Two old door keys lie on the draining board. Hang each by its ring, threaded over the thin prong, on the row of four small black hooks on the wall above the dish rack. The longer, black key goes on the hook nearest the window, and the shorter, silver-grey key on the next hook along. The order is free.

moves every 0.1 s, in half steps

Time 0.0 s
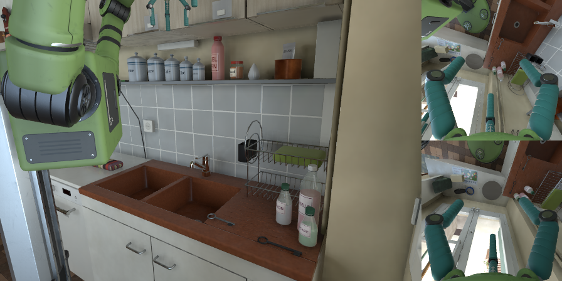C514 R495461391500600500478500598102e463435337 L468461461500600500478500598102e416439492

L500500500500500500460
L495504506500498500460
L487512518500498500460
L471526539500494500460
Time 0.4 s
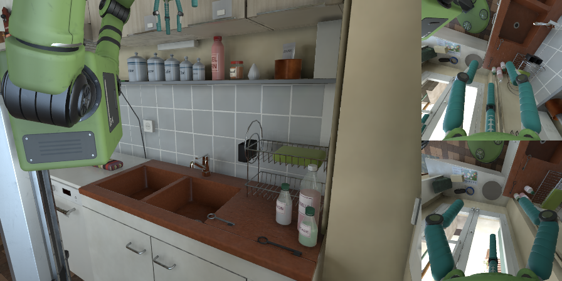C514 R495461390500600500478500598102e463435337 L467462462500600500477500597055e415440492

L454542564500490500500
L440554583500488500500e433554569
L431562596500486500500e419562567
L428566599500484500500e410566556
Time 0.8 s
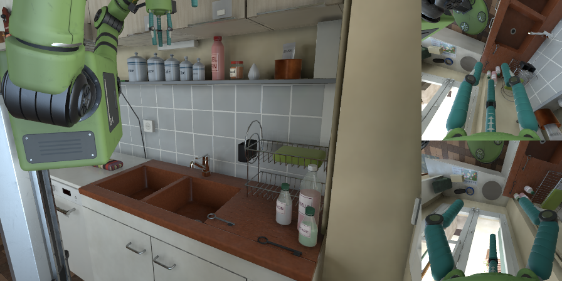C514 R495461391500600500478500598102e463435337 L457471476501600500470500595041e405447503

L429570598500484500500e406568545
L436576590501482501500e413574541
L443586586500480503500e424582540
L454598582501478501500e439590542
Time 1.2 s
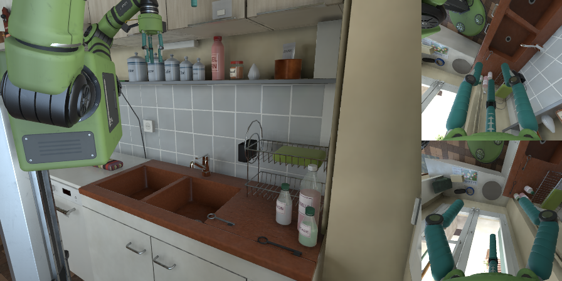C514 R495461390500600500478500598102e463435337 L446484491500600499460501592041e390460510

L463606577501476501500e447598541
L476614569501474501500e451588528
L485622559501472501500e448568510
L499628547501470501500e452550500
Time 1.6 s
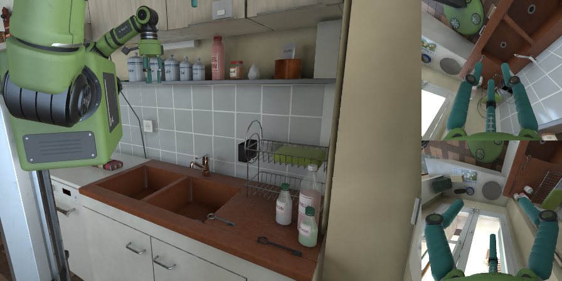C514 R495461391500600500478500598102e463435337 L442501501500600499449501586041e382475516

L509630535501468501500e463536497
L520632523501468501500
L532632512501468501500
L543630503500470500500
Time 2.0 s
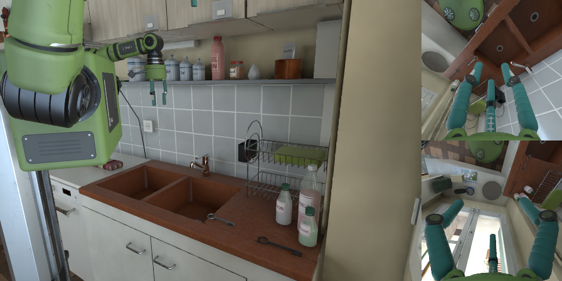C514 R495461390500600500478500598102e463435337 L445525506499600500432500574041e378481516

L551628494501470499500
L559624485501472499500
L562620478501472499500
L568616469500472500500
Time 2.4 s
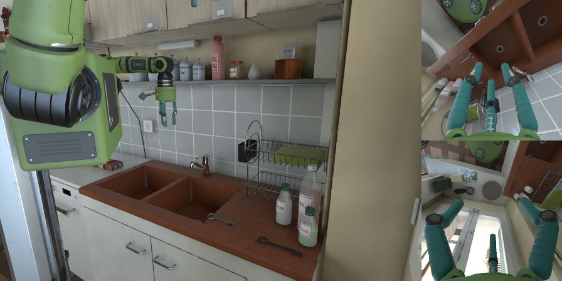C514 R495461391500600500478500598102e463435337 L455546504499600500421499562041e386486522

L570614466500472500500
L576614463500472497500
L578612460500474497500
L580608456501474499500
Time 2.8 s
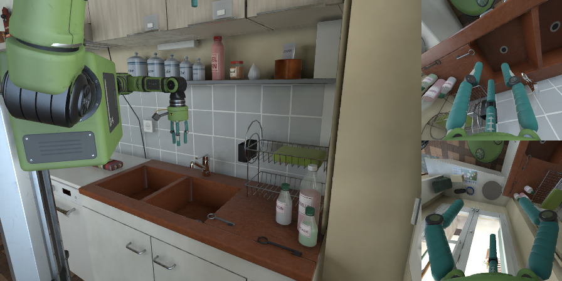C514 R495461391500600500478500598102e463435337 L468565498500600500413500549041e403504528

L581606454500474500500
L581604451500476500500
L581602451501476499500
L581602451501476499500
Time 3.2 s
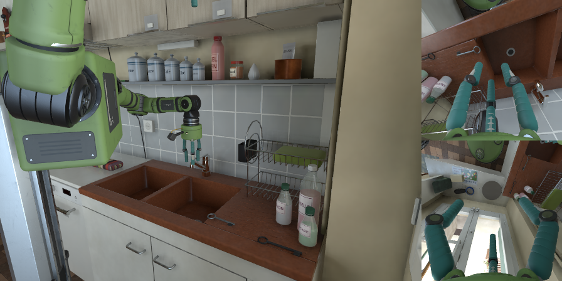C514 R495461391500600500478500598102e463435337 L481582490500600499407500536041e419527526

L582600450501476499500
L582600450500476500500
L584598451501478499500
L579600453501478499500
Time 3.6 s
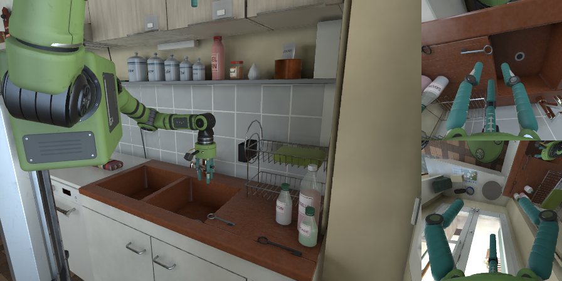C514 R495461391500600500478500598102e463435337 L493597483499600499403499524041e432542516

L575602457501478499500
L562608467501476499500
L546612479501476499500
L526602491500480500500
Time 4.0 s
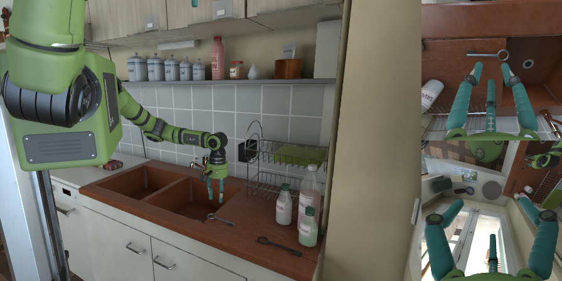C514 R495461391500600500478500598102e463435337 L505617476499600500400499510041e441552506

L514582499499484499500
L507552504
hold
L500510503501498499500
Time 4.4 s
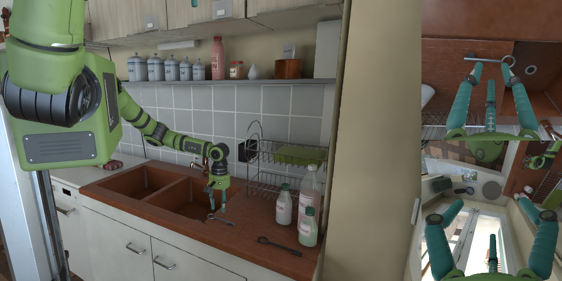C514 R495461391500600500478500598102e463435337 L506626476500600499400500504041e443555501

hold
hold
hold
L501512499500502500500
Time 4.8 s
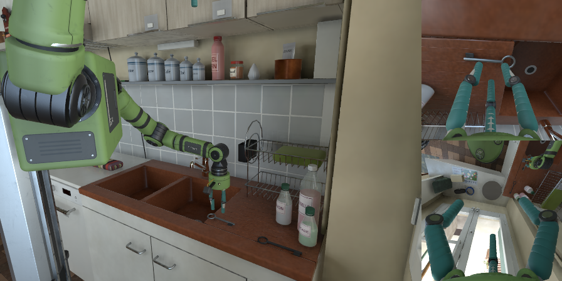C514 R495461391500600500478500598102e463435337 L506626476500600500400500504041e442555501

L504526496500506500500
L505544491500508500500
L506556490500508500500
L504554493
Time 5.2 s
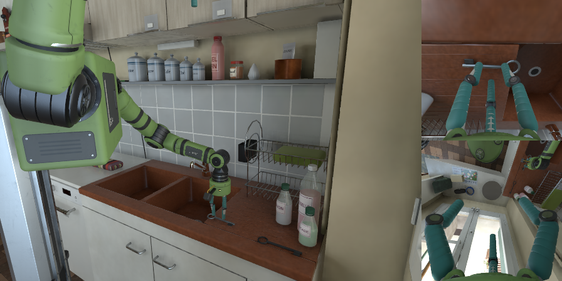C514 R495461391500600500478500598102e463435337 L507632475500600500400500507041e444557499

L503546497
L500532500
L500520500
L500510500
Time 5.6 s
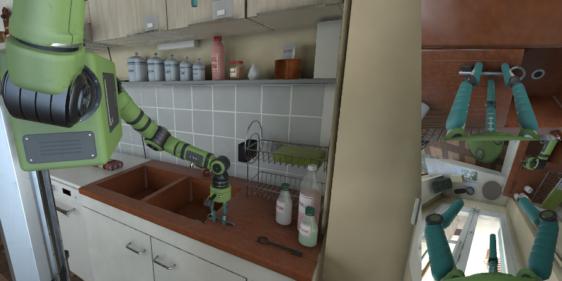C514 R495461391500600500478500598102e463435337 L507638475500600500400500508041e445559496

L500506500
hold
hold
L500504500500500500490
L500502500500500500490
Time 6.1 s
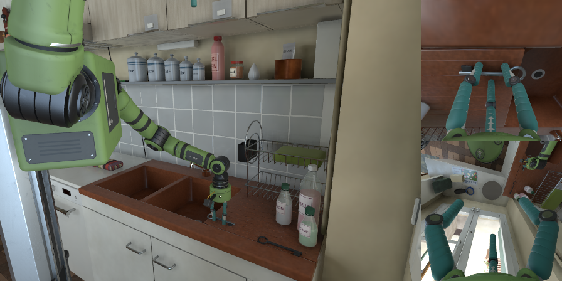C514 R495461391500600500478500598102e463435337 L507638475500600500400500508040e445559496

L500500500500500500490
L500502500500500500469
hold
L499498501
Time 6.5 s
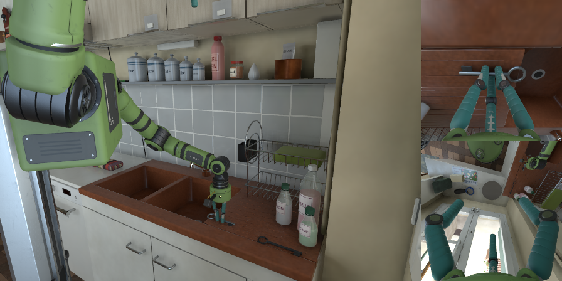C514 R495461391500600500478500598102e463435337 L507638475500600500400500509014e445559496

L500490500
L500476500
L504456498500504500500
L508438494500510500500
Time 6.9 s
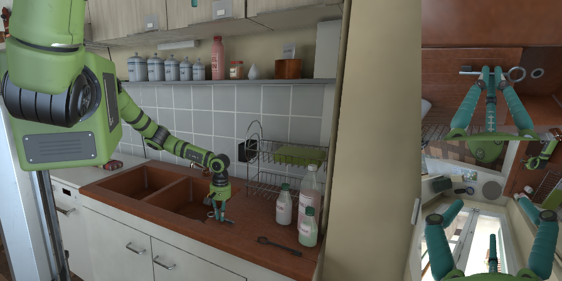C514 R495461391500600500478500598102e463435337 L507636475500600500400500509013e444558497

L515428486500522500500
L519424479500534500500
L523424475500542500500
L525422472499546501500
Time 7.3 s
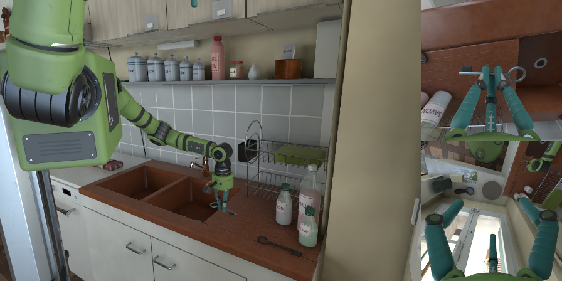C514 R495461391500600500478500598102e463435337 L510623472500600500403500525013e447553500

L527422473500548500500
L528424471500548500500
L527424473500548500500e536474492
L528424471500548500500e538474491
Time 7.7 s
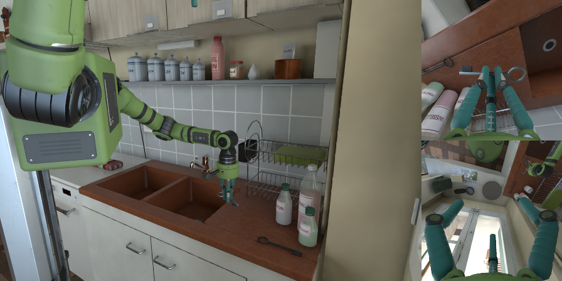C514 R495461391500600500478500598102e463435337 L515610467500600500414500551013e453549500

L528422471500548500500e539472489
L528424471500548500500
L528424471500548500500
L527424470500548500500
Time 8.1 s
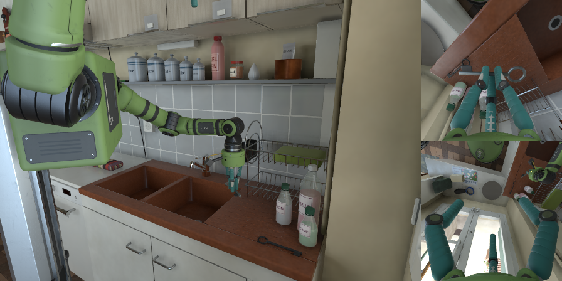C514 R495461391500600500478500598102e463435337 L519597463501600500431500572013e459544499

L525424472500548500500
L524426473500546500500
L520440478501538501500
L516454485501528501500
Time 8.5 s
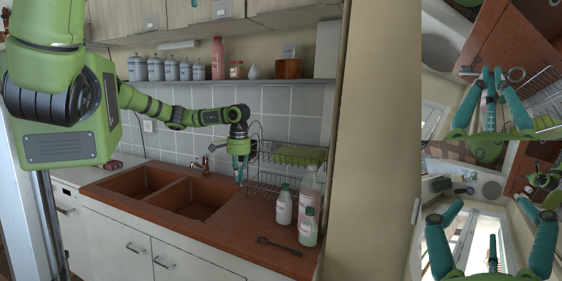C514 R495461391500600500478500598102e463435337 L523587459501600500450500587013e466537497

L511474491
hold
hold
hold
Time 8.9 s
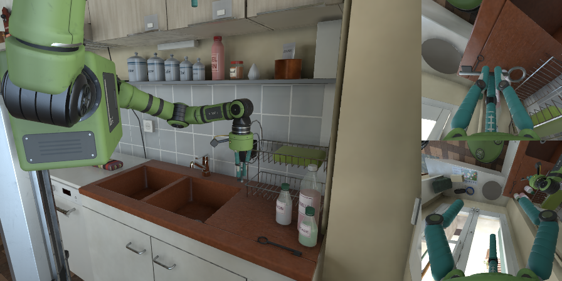C514 R495461391500600500478500598102e463435337 L525582457500600500458500591013e468535496

L503488508501504496500
L505474521504508493500
L514450542512514487500
L522432557517520481500
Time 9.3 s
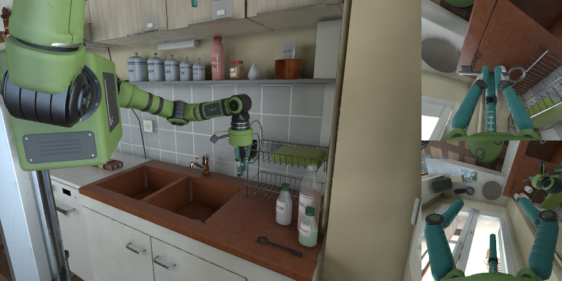C514 R495461391500600500478500598102e463435337 L526577461505600504463498593013e467533498

L531422565521526476500
L538420566523528475500
L546424562524528473500e493462526
L553426558525528472500e494464522
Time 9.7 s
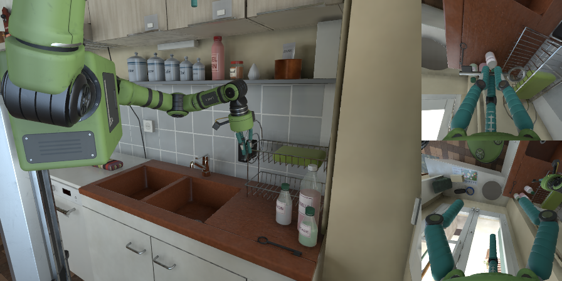C514 R495461391500600500478500598102e463435337 L531566471519597513476491597013e466526503

L560428553525528472500e495468517
L562428547525530472500
L566426543525530472500
L567426539525530472500
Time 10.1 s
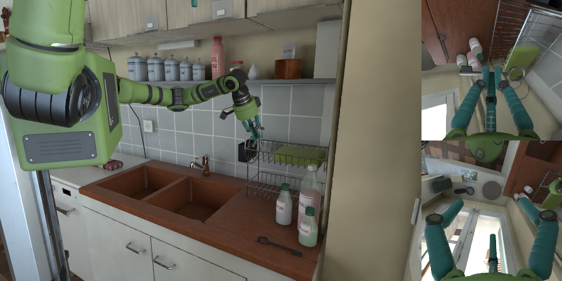C514 R495461391500600500478500598102e463435337 L543552480539589523492478597013e465520506

L570424533524530470500
L571424528524528470500
L571422526524528470500
L571422523525528472500
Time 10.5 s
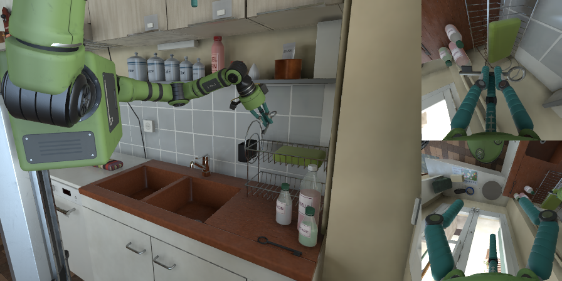C514 R495461391500600500478500598102e463435337 L555539485557578527503465594013e466515507

L570418517527530470500
L570418511525530469500e503462503
L565416505524530470500e500448506
L564414500524530470500e499442507
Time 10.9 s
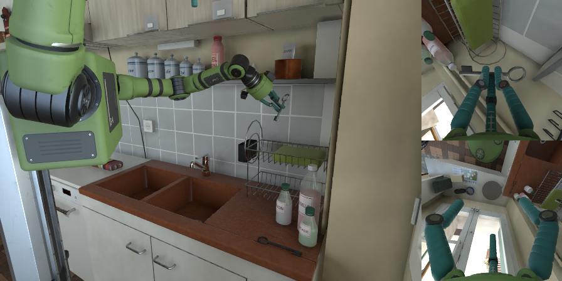C514 R495461391500600500478500598102e463435337 L566526487573563526512450586013e466509507

L562414499524530470500e496438504
L562414496524530470500e497438500
L560412492525528472500e500438494
L556410488525528472500e500438492
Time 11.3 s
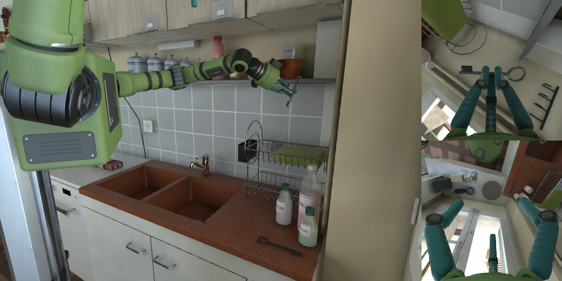C514 R495461391500600500478500598102e463435337 L577511487586546521516436575013e466499507

L553408480527528470500e499440489
L547408475528526469500e503442484
L542406471528524469500e504444480
L541406469529524470500e506444476
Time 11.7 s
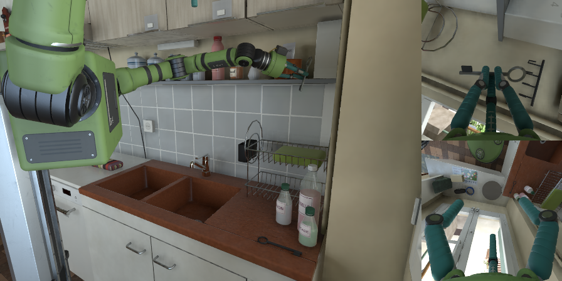C514 R495461391500600500478500598102e463434337 L585496483595528513514422561013e467489504

L538408469528524471500e505446473
L537414471527522473500e508452470
L528432477521518479500e507464474
L520450483515512484500e504474480
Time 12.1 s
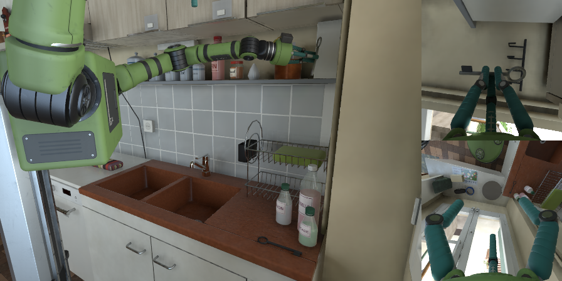C514 R495461391500600500478500598102e463435337 L591483478599513504509413548013e468481500

L511472491508508491500
L504486496504504496500
hold
hold
hold
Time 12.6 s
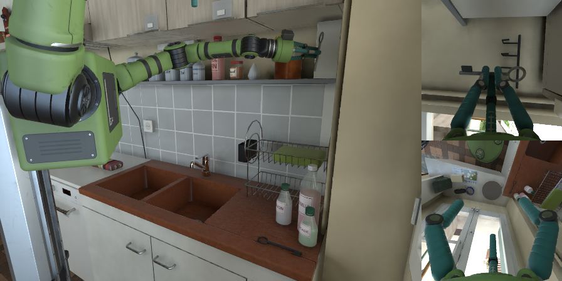C514 R495461391500600500478500598102e463435337 L591480478599510502508411545013e468479498

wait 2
L511504497501498501500
L524508492503496503500e519492469
L540512485503494505500e532484443
L551514479505492507500e539480423
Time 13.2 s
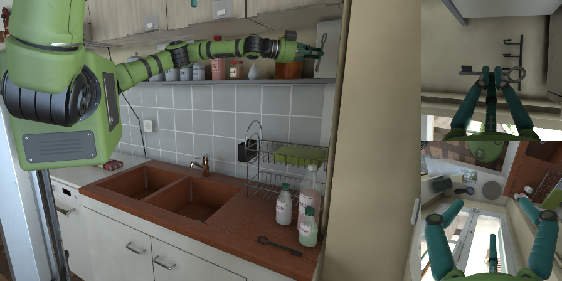C514 R495461391500600500478500598102e463434337 L595481477599511504508411544013e471478494

L554512478506492505500e540486415
L547508480506494505500e536494420
L537506485e530500433
L528504487e524504446
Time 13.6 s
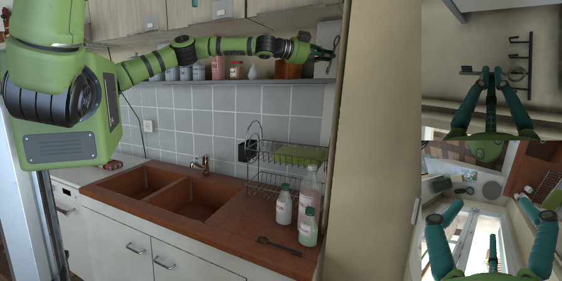C514 R495461390500600500478500598102e463435337 L603483474599515508510410542013e477476481

L521506492e519504458
L515508492e514506467
L515508492500500497500e513510474
L515508492
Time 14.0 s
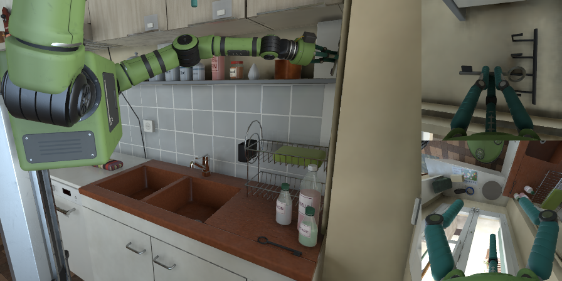C514 R495461391500600500478500598102e463435337 L606485472599514508510410542013e480477475

L515510492498500496500
L512512495497500495500
L510516495494500492500
L507514495492500488500
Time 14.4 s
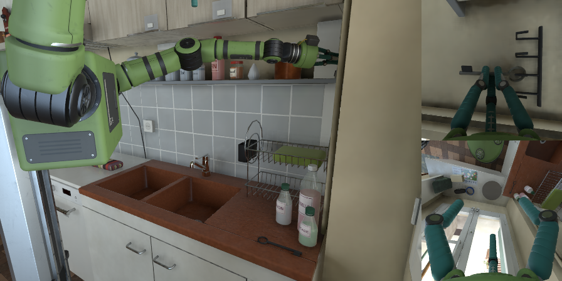C514 R495461391500600500478500598102e463434337 L608486471599512508507410543013e482480473

L505516497492500488500
L505514497492500488500
L505512497494500489500
L503508497495500490500
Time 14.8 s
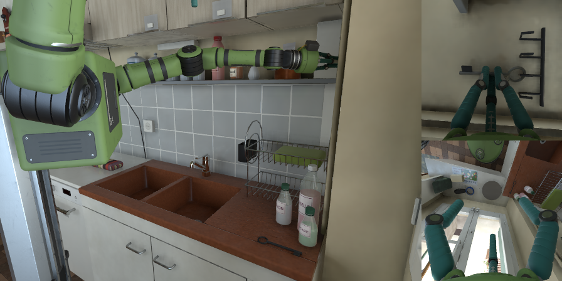C514 R495461391500600500478500598102e463434337 L609489471600506507502412547013e483486475

L503504497495500493500
hold
L500502500
hold
hold
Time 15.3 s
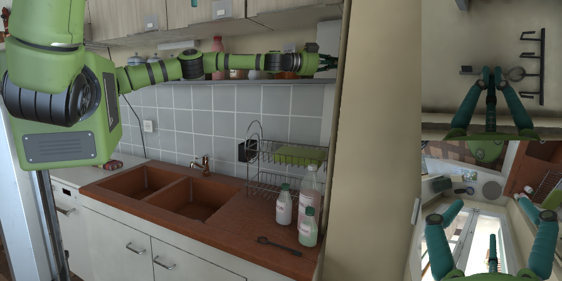C514 R495461391500600500478500598102e463434337 L610489470600502507498413549013e483488476

hold
hold
L500502500501500501518
hold
hold
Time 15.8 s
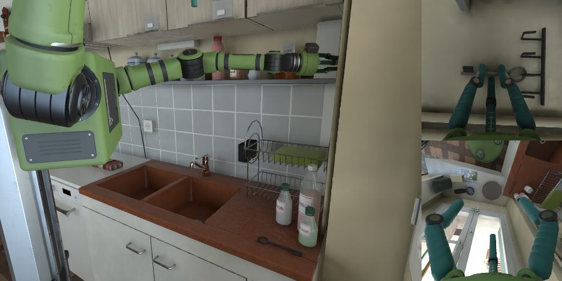C514 R495461391500600500478500598102e463435337 L609490470600503507499413549027e483488476

hold
hold
L490500499
L476500500
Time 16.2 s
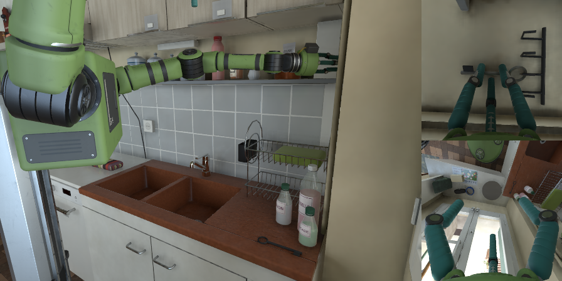C514 R495461391500600500478500598102e463434337 L609490470600503507499413549031e483488476

L456500501497498500500
L441502503494496500500
L441506512487490502500
L453514523480482504500
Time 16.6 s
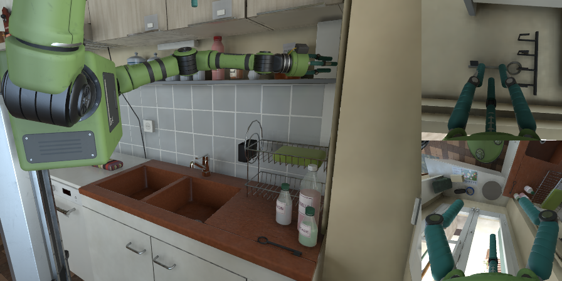C514 R495461391500600500478500598102e463435337 L600491471599504511498415552031e478485487

L471522530473474506500
L485528535469468507500
L492534539468466509500
L492534539465466509500
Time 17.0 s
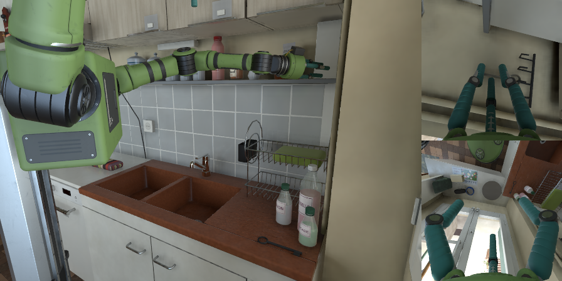C514 R495461391500600500478500598102e463434337 L597494476596510525491423564031e477485488

L487536539465466509500
L482538535465466509500
L478542528467466510500
L475544526467464510500
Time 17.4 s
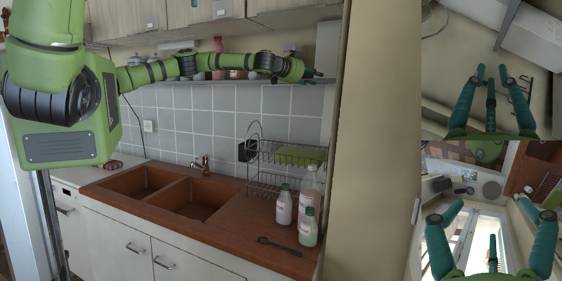C514 R495461391500600500478500598102e463434337 L594501483588522541480438576031e479486486

L474546523467464510500
L474546520465464509500
L471546517465466509500
L468548512465466509500
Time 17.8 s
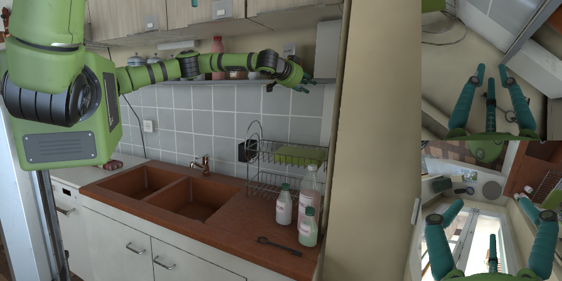C514 R495461391500600500478500598102e463434337 L590508486579534552468451581031e481488483

L463548505465466509500
L463548499468466509500
L461550495467464510500
L461552492467466510500
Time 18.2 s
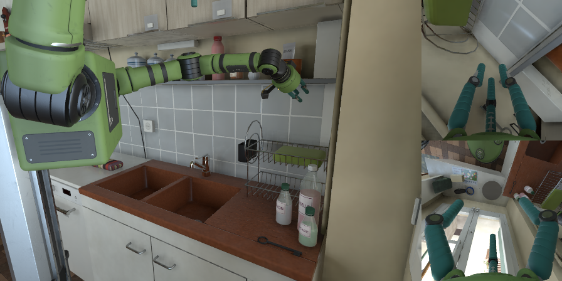C514 R495461391500600500478500598102e463434337 L583517486564551558452467581031e482489481

L461550490465464509500
L459548485465466509500
L459548477465466509500
L457546470465466509500
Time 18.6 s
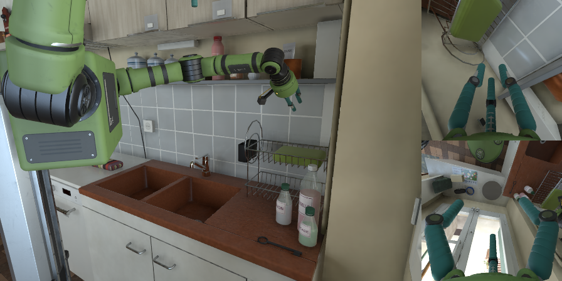C514 R495461391500600500478500598102e463434337 L576526483550565557438481576031e483491478

L457546467467464510500
L458544463467464510500
L459544461467466510500
L461542457465466509500
